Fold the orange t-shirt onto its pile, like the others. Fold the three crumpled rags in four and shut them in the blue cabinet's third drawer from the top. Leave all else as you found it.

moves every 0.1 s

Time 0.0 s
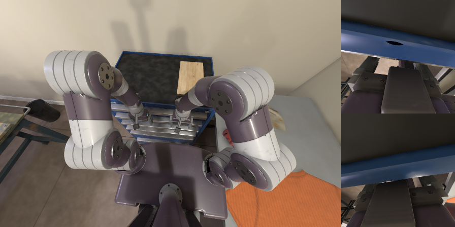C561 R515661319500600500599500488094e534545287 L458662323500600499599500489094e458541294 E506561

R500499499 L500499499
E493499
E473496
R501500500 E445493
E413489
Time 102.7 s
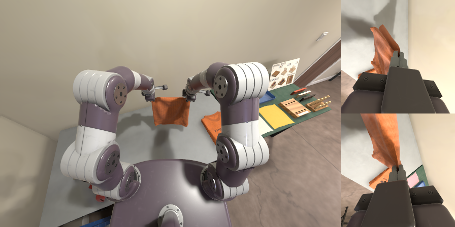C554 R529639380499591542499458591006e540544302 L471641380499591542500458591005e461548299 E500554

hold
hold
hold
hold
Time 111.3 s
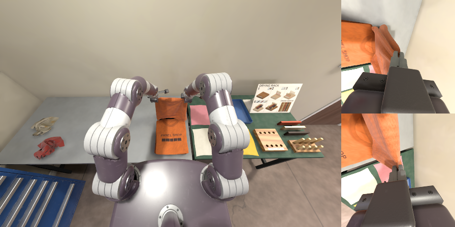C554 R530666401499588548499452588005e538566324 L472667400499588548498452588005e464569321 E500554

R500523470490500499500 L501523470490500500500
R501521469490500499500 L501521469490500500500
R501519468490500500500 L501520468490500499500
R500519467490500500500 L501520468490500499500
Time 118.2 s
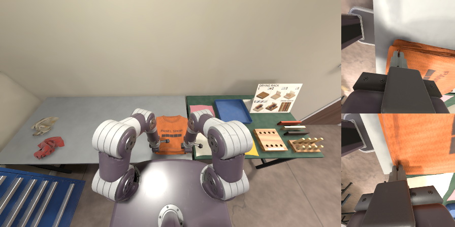C554 R531729323500600500498500600005e533603314 L474731323500600501498499600004e471603315 E500554

R500501497501500500500e498501506 L500502496e502502501
R500503494502500500500e497502504 L499503493501500500500e503503502
R500504491503500500500e495504503 L498505491503500500500e504504503
R499504490503500499500 L498505490503500501500
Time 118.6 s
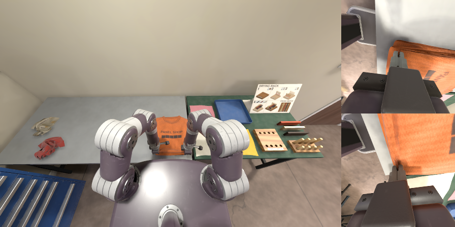C554 R531732321500600503499497600005e532605315 L473733321501600504498496600004e471605315 E500554

R499504492 L498505492502500501500
R499504492501500500511 L498505491501500501512
R499502491 L499504489
R500500490500500500519 L499503488499500500519
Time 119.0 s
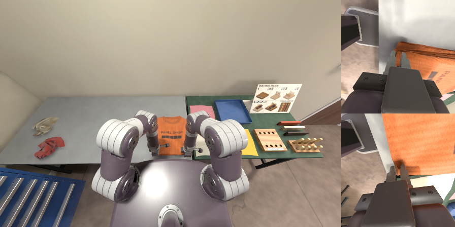C554 R530733318500600505499495600029e531606314 L473734317500600505498495600029e473607314 E500554

R500498491 L500499490
R500496492 L500497492
R500492494 L500493493
R500485497 L500486496
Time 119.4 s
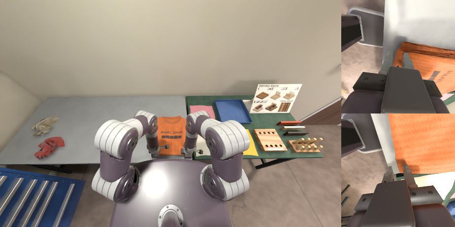C554 R531730315500600505499495600030e530604312 L473732314500600505498495600030e473605313 E500554

R500476500 L500476500
R499469506 L500468506
R499466510 L500465510
R500468512 L500467511
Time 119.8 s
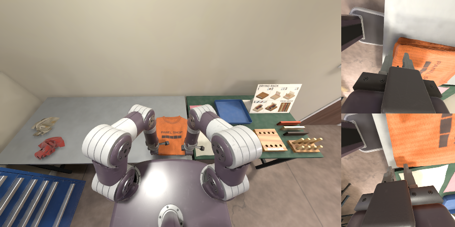C554 R530718319500600505499495600030e531593312 L473719318500600505499495600030e472593312 E500554

R500474510500500500500 L500474510
R500482506 L500482506
L500491503
R500498500
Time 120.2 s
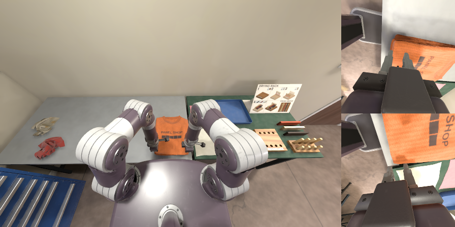C554 R530712321500600505499495600030e532585311 L473713320500600505498495600030e471586311 E500554

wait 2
R500499499
hold
E490497
E468492
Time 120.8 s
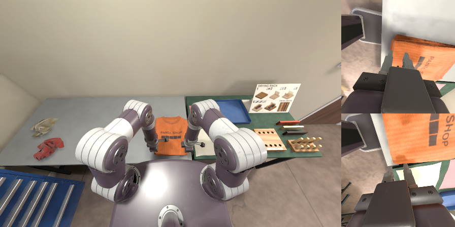C554 R529712322500600505497495600030e531585312 L471713319500600505497495600030e469586311 E499554

E438483
E405475
E378467
E356462
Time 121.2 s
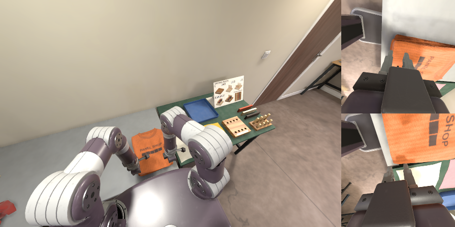C549 R499713325498600505465495594030e504587316 L445715304498600505465495593030e446588295 E480549

E343458
E339457
E343458
E357462
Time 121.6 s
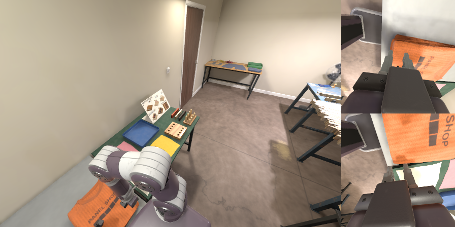C538 R435717296495600502410495544030e445591293 L410719244496600502410495544030e417592238 E437538

E379468
E409476
E443485
hold
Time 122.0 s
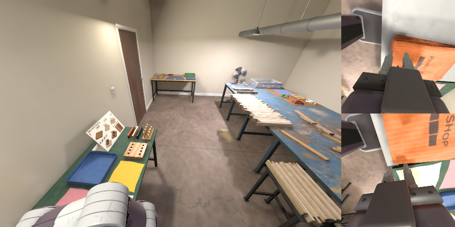C532 R415719266495600500400495508030e425593267 L411721208495600500400495508030e419594206 E415532

hold
hold
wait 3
E501500
E507500
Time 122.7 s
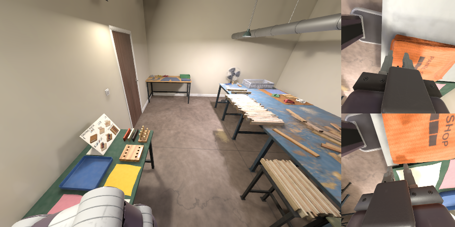C531 R414720264495600500400495505030e424593265 L411721206495600500400495505030e420594204 E414532

E522500
E543501
E567501
E591502
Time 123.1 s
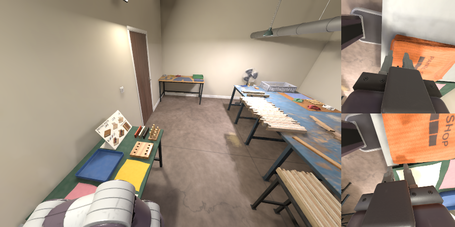C532 R419720273495600501401495516030e429593273 L409721216495600501401495516030e418594212 E420532

E613502
E633502
E650503
E664503
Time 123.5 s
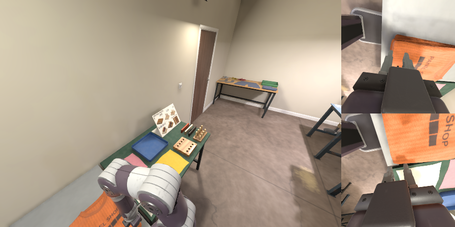C532 R449719306496600503420495560030e458593301 L414721260496600503420495560030e420594253 E448532

E676503
E684503
E687503
E686503
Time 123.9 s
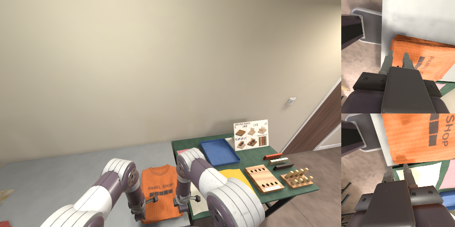C533 R525719319500600505492495600030e527593309 L467721314500600505492495600030e466593305 E496533

E682503
E675503
E663503
E649503
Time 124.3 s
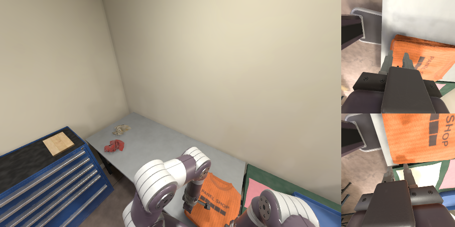C534 R581719278503600504563495578030e576592269 L536720314503600504563495578030e529593308 E540534

E631503
E612502
E589502
E565501
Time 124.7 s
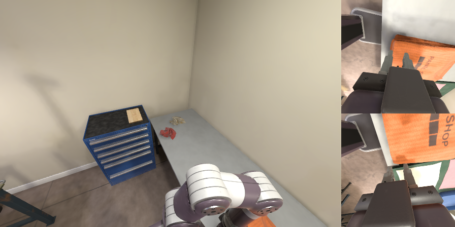C534 R594719232505600502593495537030e586592227 L573720286505600502593495537030e564593284 E569534

E539501
hold
hold
hold
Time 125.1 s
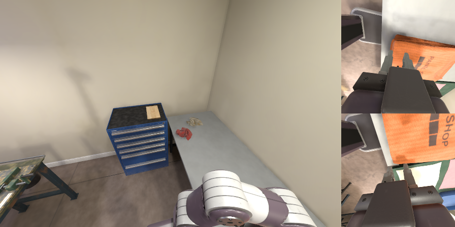C534 R594718219505600501597495524030e585592215 L580720275505600501597495524030e571593275 E577534

hold
hold
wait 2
B500503500
B501509500
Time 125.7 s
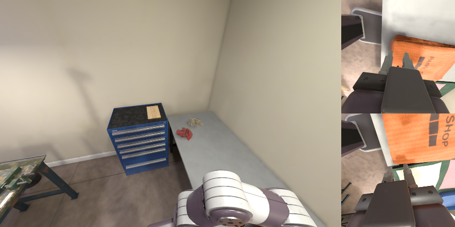C534 R594719220505600501597495524030e585592216 L580720276505600501597495524030e571593276 E577534

B503516500
B504524500
B505532500
B506539500
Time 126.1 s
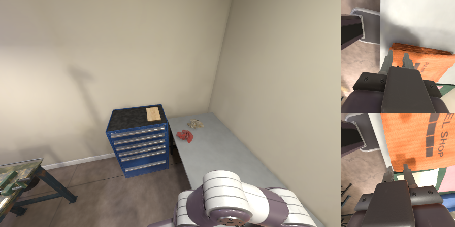C534 R594719220505600501597495524030e585592215 L580720276505600501597495524030e571593274 E577534

B507545501
B508551501
B508556500
B509560500
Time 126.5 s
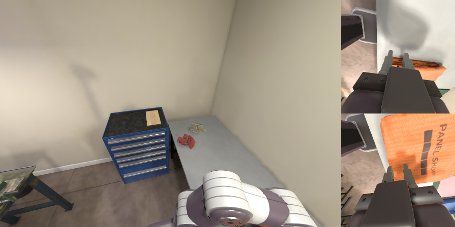C534 R594719220505600501597495524030e585592216 L580720276505600501597495524030e571593276 E577534

B510564500
B511568501
B511570501
B511571501
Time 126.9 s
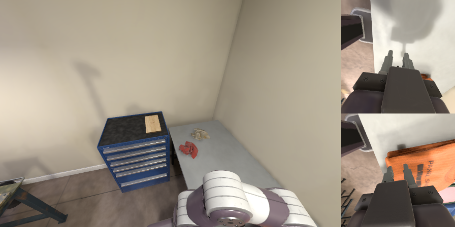C534 R594718219505600501597495524030e585592215 L580720275505600501597495524030e571593275 E577534

B511572500
B511573500
B511571500
B511571501
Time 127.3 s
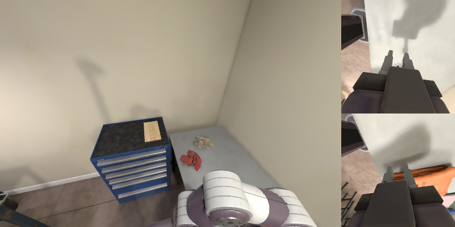C534 R594718219505600501597495524030e585592211 L580720275505600501597495524030e572593271 E577534

B510568501
B510565500
B509560500
B508555501
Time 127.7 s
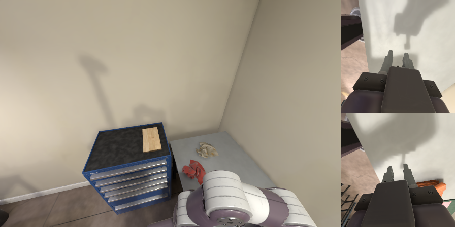C535 R594718219505600501597495524030e585592211 L580720274505600501597495524030e572593271 E577534

B508550501
B507545500
B506538500
B505532500
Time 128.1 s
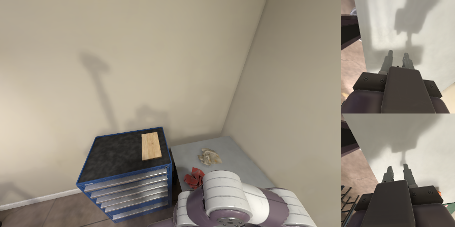C535 R594718219505600501597495524030e585592212 L580720275505600501597495524030e571593272 E577534

B504524500
B502516500
B501508500
hold
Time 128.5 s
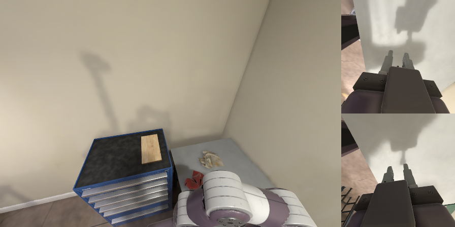C535 R594718218505600501597495524030e585592214 L580720274505600501597495524030e572593274 E577534

hold
hold
hold
hold
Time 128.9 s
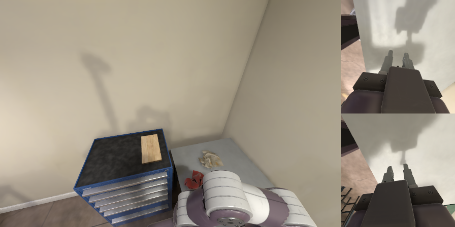C534 R594719219505600501597495524030e585592216 L580720275505600501597495524030e571593276 E577534

hold
hold
hold
B500501500
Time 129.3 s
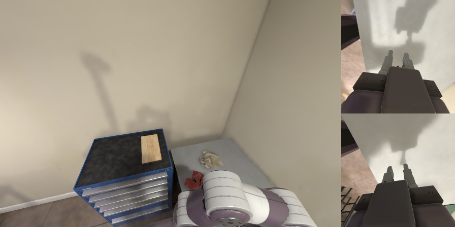C534 R594718219505600501597495524030e585592215 L580720275505600501597495524030e571593275 E577534

B500508500
B500522500
B500537500
B500549501
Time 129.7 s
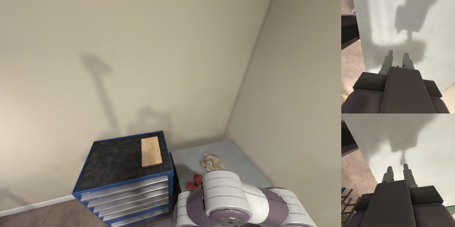C534 R594719221505600502597495523030e585592216 L580720277505600502597495524030e571593276 E577534

B501557501
B501560500
B501556500
B500548500
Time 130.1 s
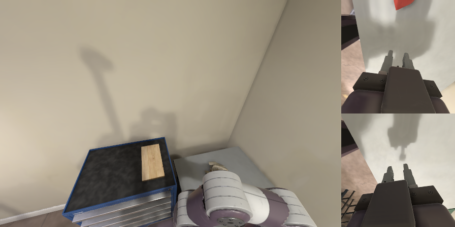C535 R594718218505600501597495524030e586592211 L580720274505600501597495524030e572593271 E577534

B500537501
B500522501
hold
hold
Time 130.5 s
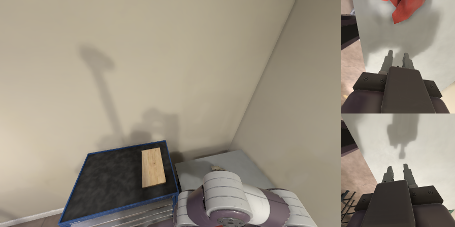C535 R594718218505600501597495524030e586592213 L581720274505600501597495524030e572593273 E577534

hold
hold
hold
hold
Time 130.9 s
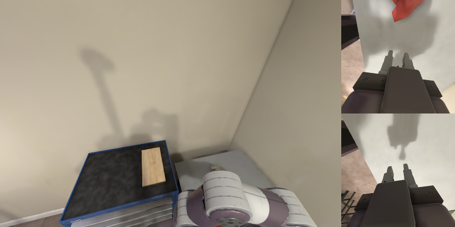C534 R594718219505600501597495524030e585592215 L580720275505600501597495524030e571593275 E577534

hold
hold
hold
R496500509500503500500 L497499507500497500500
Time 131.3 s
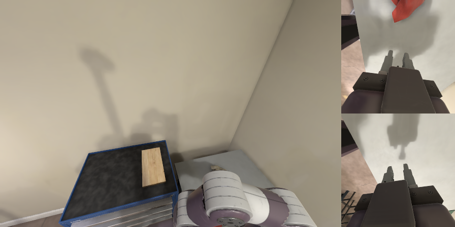C534 R594719220505600501597495523030e585592216 L580720276505600501597495524030e571593275 E577534

R493500521500506500500 L495499518500493500500
R489501533500510501500 L493500530500490501500
R487503541500512501500 L491500537499487501500
R486504547500514501500 L489500541499485501500
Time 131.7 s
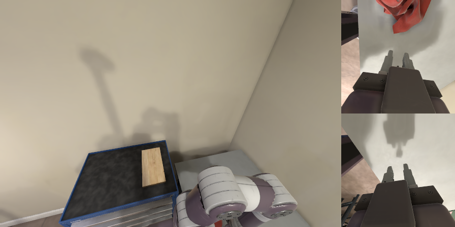C534 R589720234504600500600496508030e582593227 L578720288503600501592497540030e569593285 E577534

R486504547500515501500 L489500542500484501500
R486505546501515502500e494503523 L489501541500484501500e503501537
R488505542501514502500e492504510 L490501536500485501500e504501535
R493503528501509501500 L493500521500490501500
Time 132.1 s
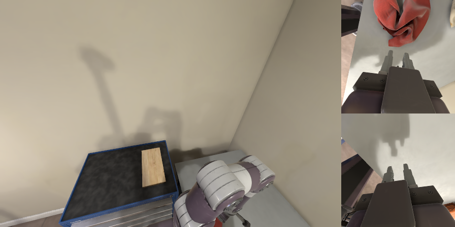C535 R584723252502600501599499487030e578597242 L574721303502600500581499559030e568594300 E577534

hold
R499499502 L499499500
Re503499505
R499499499501500500497e505499508 L499499499
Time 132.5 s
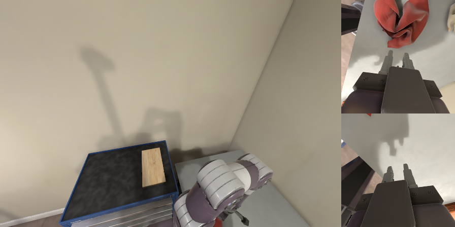C534 R584723254501600500599499486030e578597246 L573721304501600500580499560030e568594302 E577534

R495502511500504500500 L497500510500495500500
R491505527500510501500 L494501525500489501500
R490506532500512501500 L492501529500488501500
R492505527500510501500 L493501524500490500500
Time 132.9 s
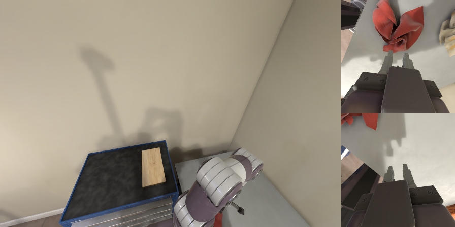C535 R581725263500600500596500474027e576599254 L571722313500600500571500570030e566595308 E577534

R492503521501508501500 L494500517500492500500
R493503517501507501500 L495500514500492500500
R494504519500508500500 L495501517500491500500
R492507527500512500500 L492504525500488500500
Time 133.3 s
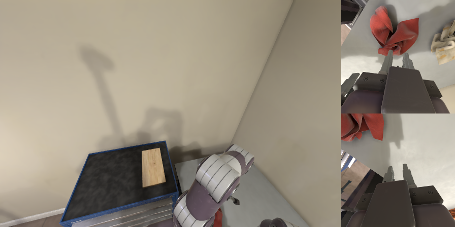C534 R578729272500600502592501462027e573603260 L570725322500600500562500579030e563598315 E577534

R491509536499514500500 L491508531500485500500
R491512538497515500500 L489513532500483500500
R491512537496515500500 L489515531501483499500e495516530
R493515535496516498500 L489516527501484499500e495517529
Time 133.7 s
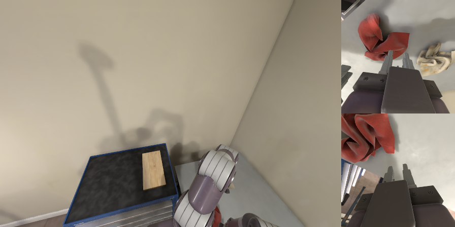C535 R574741286499600500583501444027e568616264 L566737334500600500541500591030e560609326 E577534

R493514528498515498500 L490515523501486500500e495516525
R494507520501511499500 L493510518501489500500e496512519
R496505512501507500500 L495507511500493500500e497509513
R498502505 L497503504500497500500
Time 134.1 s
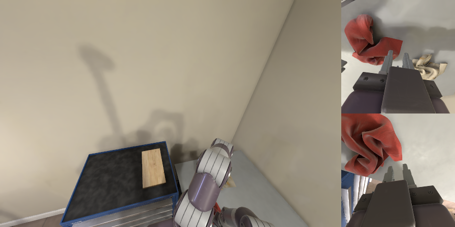C535 R572738294500600500574500432027e563617265 L563735341500600500528500596030e558608333 E577534

hold
L499499499
hold
hold
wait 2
